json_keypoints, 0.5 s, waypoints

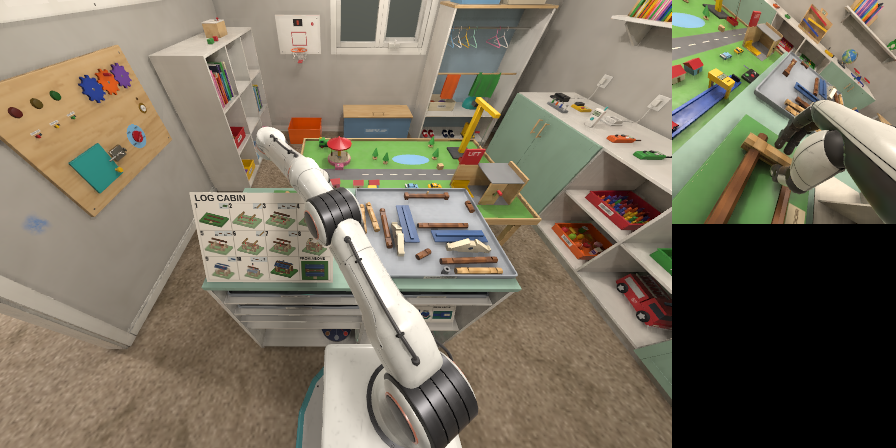R 716 236 70, 0 0 -100, -2 -100 0, 29, tips 21 41 176, 34 92 178, 9 91 178, -14 56 91, -30 56 84. Base. Head 0 48. Camera 21 158 692, 67 0 -74, 0 -100 0
{"arm": {"points": [716.1, 236.2, 189.7, 716.7, 260.5, 69.6, 715.5, 211.3, 69.7], "thumb": [21.2, 41.0, 176.5], "index": [34.0, 91.6, 178.2], "middle": [9.1, 91.4, 177.9], "ring": [-13.5, 55.8, 91.0], "little": [-30.2, 55.6, 83.7]}, "base": [0.0, 0.0, 0.000], "head": [0.001, 0.837]}

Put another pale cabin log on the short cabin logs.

{"arm": {"points": [709.2, 195.3, 223.2, 709.3, 219.5, 103.2, 709.5, 170.4, 103.3], "thumb": [21.4, 41.3, 176.6], "index": [34.0, 91.7, 178.1], "middle": [9.0, 91.5, 177.8], "ring": [-13.8, 57.1, 94.1], "little": [-29.9, 55.9, 83.8]}, "base": [-0.1, 0.0, 0.000], "head": [-0.001, 0.836]}
